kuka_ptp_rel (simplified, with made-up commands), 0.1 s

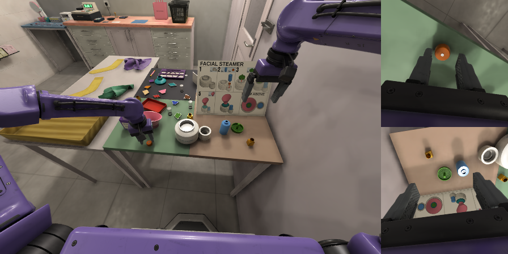R joints 159 23 26 88 1 -99 54, 505 -228 290, 0 0 -100, 0 100 0, 94. L joints 136 38 29 110 -43 -65 76, 478 234 40, 0 -1 -100, -26 97 0, 42. Torso joints 706. Base. Camera 127 3 568, 64 2 -77, 4 -100 0

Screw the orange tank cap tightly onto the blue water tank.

; hold
